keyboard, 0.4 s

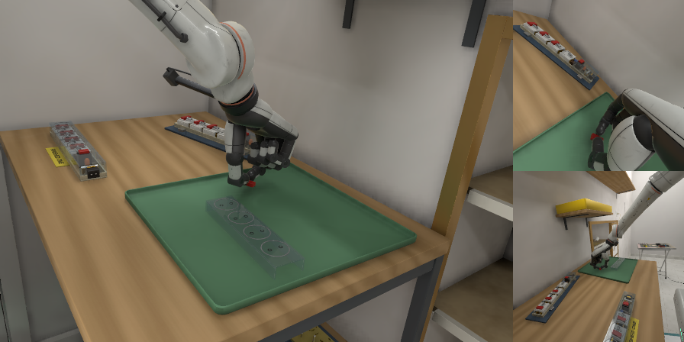R 11 346 765, -1 100 0, 58 1 81, 0, tips 24 52 155, 26 80 157, 9 64 89, -15 61 79, -31 59 72. Camera 365, 3 38 92, 100 -8 0

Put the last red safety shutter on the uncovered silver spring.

> a1 f11 s1
